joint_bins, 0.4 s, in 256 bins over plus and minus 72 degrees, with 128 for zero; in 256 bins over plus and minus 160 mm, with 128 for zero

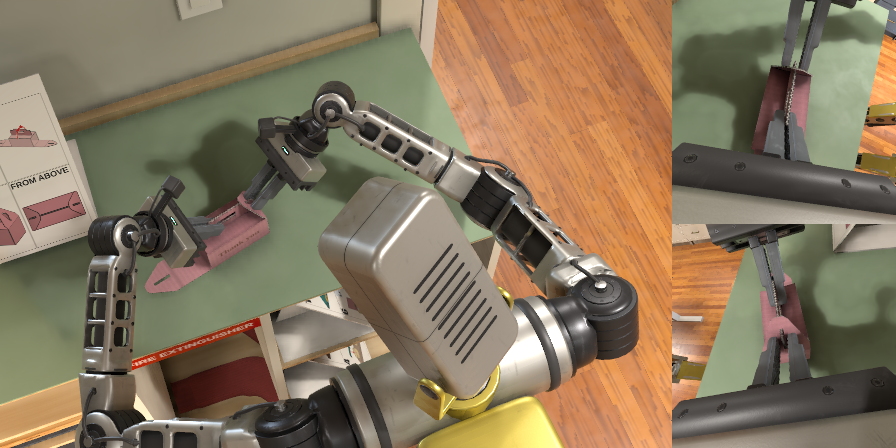R joints 62 0 -47 64 -96 81 -55, 492 129 980, -17 74 -65, 97 22 0, 12. L joints 41 53 -29 98 -82 80 -49, 475 209 971, 16 -69 -71, -97 -22 0, 3. Torso joints 407. Base. Camera -287 266 2481, 41 -14 -90, -38 -93 -2

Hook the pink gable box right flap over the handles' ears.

128 128 128 128 128 128 128 27 128 128 128 129 128 128 128 0 128 128 128 128
